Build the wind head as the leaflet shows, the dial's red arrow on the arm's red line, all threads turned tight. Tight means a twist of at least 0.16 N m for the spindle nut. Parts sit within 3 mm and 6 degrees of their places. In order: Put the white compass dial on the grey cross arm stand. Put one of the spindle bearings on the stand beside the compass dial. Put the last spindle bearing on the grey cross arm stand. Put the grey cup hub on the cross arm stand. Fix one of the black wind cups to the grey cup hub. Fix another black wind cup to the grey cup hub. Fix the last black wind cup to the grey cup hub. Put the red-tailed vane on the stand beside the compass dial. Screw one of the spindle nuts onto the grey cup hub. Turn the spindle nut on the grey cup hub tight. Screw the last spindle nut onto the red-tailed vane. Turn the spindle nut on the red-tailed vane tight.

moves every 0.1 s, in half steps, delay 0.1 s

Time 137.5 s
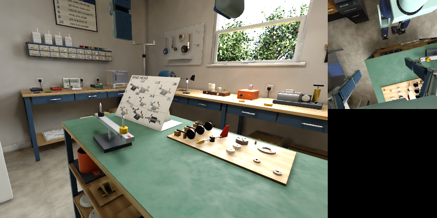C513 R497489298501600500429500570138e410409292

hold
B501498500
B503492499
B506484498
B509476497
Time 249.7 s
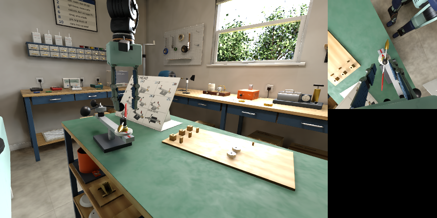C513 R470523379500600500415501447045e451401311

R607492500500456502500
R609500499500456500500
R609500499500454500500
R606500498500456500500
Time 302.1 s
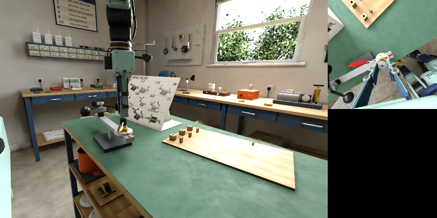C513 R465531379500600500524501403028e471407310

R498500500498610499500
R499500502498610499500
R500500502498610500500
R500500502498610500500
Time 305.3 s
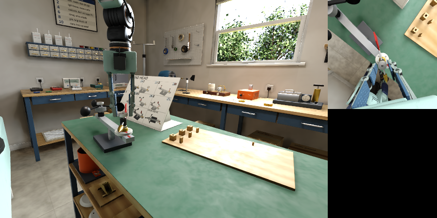C513 R465531379500600500596500528038e445403317

R500502500500390500500
R498500500500388500500
R500498500500392502500
R500500500500394502500
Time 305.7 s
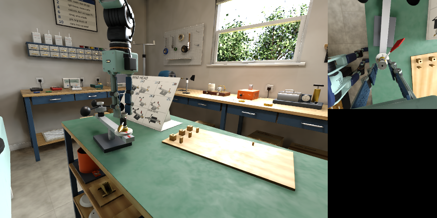C513 R465531379500600500536500593038e449403316

R500500500500390502500
R500500500500392500500
R502500500500392500500
R500500500500390502500
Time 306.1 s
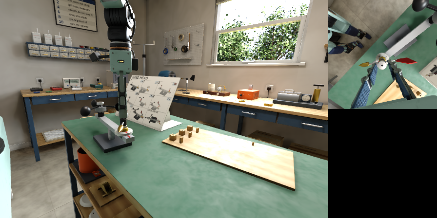C513 R465531379500600500456500590038e452403315

R500500500500392502500
R500500500500390500500e525504494
R500500500500390500500
R500500500500392500500
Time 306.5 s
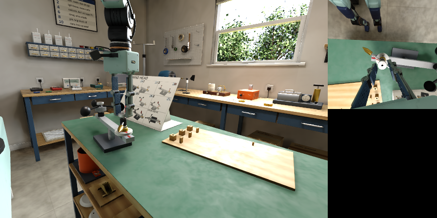C513 R465531379500600500408500539038e456403314

R500500500500390500500
R498502500500390500500
R500500500500392502500
R500500500500390502500
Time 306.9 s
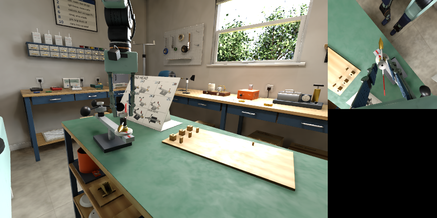C513 R465531379500600500414500450038e462404312

R500500500500390500500
R500500500500390500500
R500500500500392500500
R500500500500392500500
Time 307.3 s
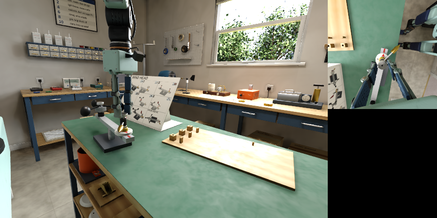C513 R465531379500600500467500405038e466405311

R500500500500390500500
R500500500500390502500
R500500500500392502500e545518491
R500500500500392500500
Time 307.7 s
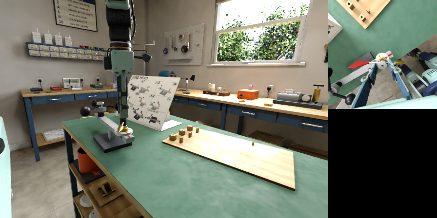C513 R465531379500600500548500412038e473408310

R500500500500392500500
R498502500500392502500
R500502500500390502500
R500500500500398500500
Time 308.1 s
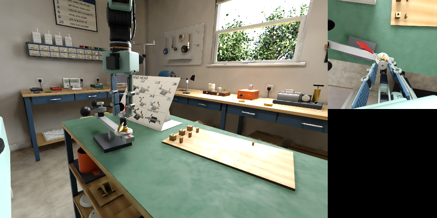C513 R465531379500600500599500484038e486414308

R500500502502434500500
hold
R500500500500498500500
R500500500500500500480
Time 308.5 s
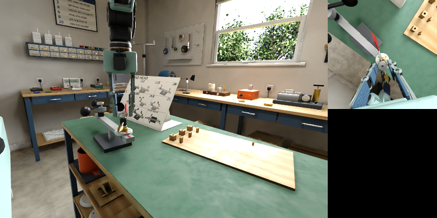C513 R465531379500600500599500513038e489416307

R500500500
hold
hold
hold
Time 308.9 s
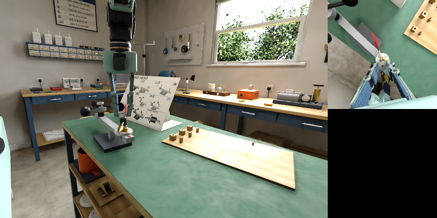C513 R465531379500600500599500514029e489416307

hold
hold
hold
R500500500498546500500
R500500500498592500500
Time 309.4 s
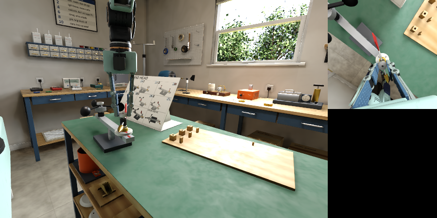C513 R465531379500600500599500514028e489416307

R500500498500608500500
R500500498500610498500
R498500499500610498500
R498500499500610500500
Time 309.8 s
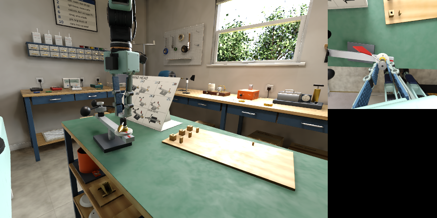C513 R465531379500600500576500435028e477409309

R498500500498610500500
R498500500498610500500
R498500500498610499500
R498500500498610499500
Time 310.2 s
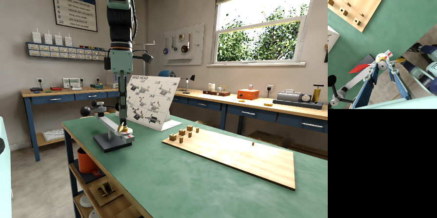C513 R465531379500600500504500400028e469406311

R498500500500610498500
R499500502500610500500
R499500502500610500500
R499500502500608500500
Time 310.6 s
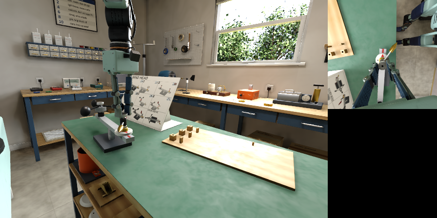C513 R465531379500600500430500429028e462404312

R499500502500612500500
R499500502500610500500
R501500504500608500500
R501500504500610498500
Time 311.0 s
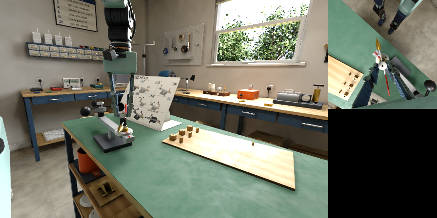C513 R465531378500600500400500493028e458404313

R501500504500610498500
R501500504500610500500
R503500503500610498500
R502500501500608498500e489500505
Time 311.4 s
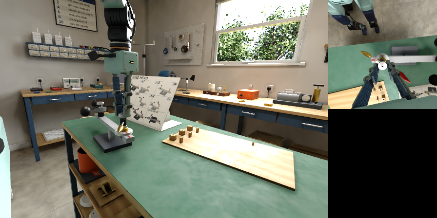C513 R464531379499600500427499569028e454403314

R502500501500608498500
R502500501500610498500
R504500501500612498500
R504500501500608498500
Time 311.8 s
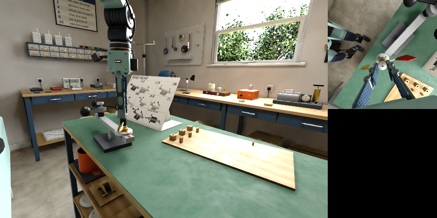C513 R464531379499600500501500600028e451403315

R504500499498610499500
R504500499498610499500
R504500499500610498500
R504500499500612498500
